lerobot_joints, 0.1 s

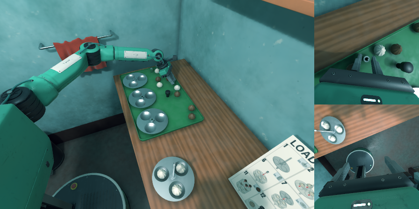R joints 123 51 -96 118 -62 98 -112, 451 -217 302, 0 0 -100, 0 -100 0, 110. L joints 87 64 -101 60 -63 51 -41, 725 597 34, 47 -25 -85, -45 -89 1, 30. Torso joints 525. Base. Camera 517 -195 706, 7 66 -74, 99 -16 -4
{"right_j1.pos": 123.3, "right_j2.pos": 51.2, "right_j3.pos": -95.6, "right_j4.pos": 118.1, "right_j5.pos": -62.0, "right_j6.pos": 98.2, "right_j7.pos": -112.1, "right_grip.pos": 100, "left_j1.pos": 87.4, "left_j2.pos": 63.6, "left_j3.pos": -101.5, "left_j4.pos": 59.7, "left_j5.pos": -62.9, "left_j6.pos": 51.4, "left_j7.pos": -40.7, "left_grip.pos": 27, "t1.pos": 525.2, "forward.pos": 0.0, "left.pos": 0.0, "turn_left.pos": 0.0}

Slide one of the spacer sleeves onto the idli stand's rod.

{"right_j1.pos": 123.3, "right_j2.pos": 51.2, "right_j3.pos": -95.6, "right_j4.pos": 118.1, "right_j5.pos": -62.0, "right_j6.pos": 98.2, "right_j7.pos": -112.1, "right_grip.pos": 100, "left_j1.pos": 86.9, "left_j2.pos": 63.6, "left_j3.pos": -101.4, "left_j4.pos": 59.8, "left_j5.pos": -62.8, "left_j6.pos": 50.9, "left_j7.pos": -40.9, "left_grip.pos": 27, "t1.pos": 525.2, "forward.pos": 0.0, "left.pos": -0.1, "turn_left.pos": 0.0}
